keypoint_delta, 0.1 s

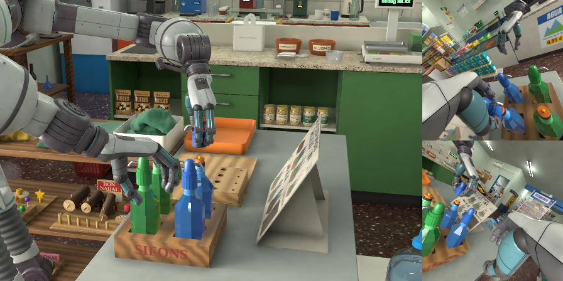R -129 489 1118, 29 95 12, 87 -32 37, 49, tips 22 23 153, 30 93 154, 6 93 154. L -29 467 1425, 1 100 0, -32 0 95, 30, tips 22 -32 153, 34 -82 155, 8 -82 154. Camera 743, 0 32 95, 100 -1 0

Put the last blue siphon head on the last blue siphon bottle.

R500499501497502498505499501t500500500i500500500m500500500 L501513482508500484499500513t502466488i498518495m500515495
